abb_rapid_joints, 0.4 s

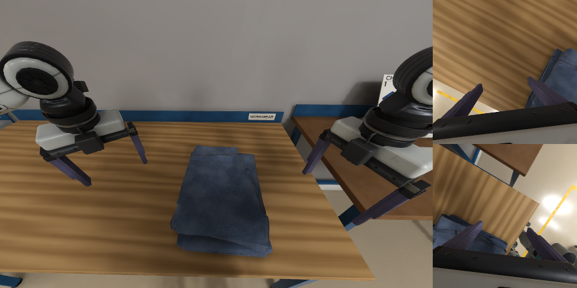R joints 93 66 -71 125 104 -107 -48, 347 -273 197, 0 0 -100, -94 -34 0, 125. L joints 95 59 -76 119 92 -106 -87, 414 274 197, 14 10 -99, 55 -83 0, 128. Torso joints 327. Base. Head 0 40. Camera 155 0 505, 77 0 -64, 0 -100 0
T_ROB_R: MoveAbsJ [92.6,65.7,-70.8,125.4,103.6,-106.8,-47.6], vmax, fine, tool0;
T_ROB_R: g_MoveTo 125.5;
T_ROB_L: MoveAbsJ [95.3,58.6,-76.0,119.2,91.5,-105.7,-86.6], vmax, fine, tool0;
T_ROB_L: g_MoveTo 128.0;
Set_torso [326.7];
Set_base [0.0,0.0,0.0];
Set_head [0.1,40.1];

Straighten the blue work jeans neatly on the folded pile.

Stop;
